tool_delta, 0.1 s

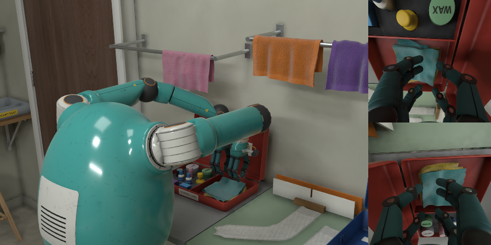R 187 766 1683, -3 100 3, -66 0 -75, 26, tips 0 -22 146, 12 21 146, -12 21 146. L 127 763 1741, 3 100 -2, 67 0 74, 25, tips 0 22 145, 12 -21 147, -12 -21 146. Base. Camera 846, -1 31 95, 100 4 0

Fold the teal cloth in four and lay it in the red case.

R502516489500500500502t500500500i500502500m500501500 L503485490500500500502t500501500i500499500m500499500
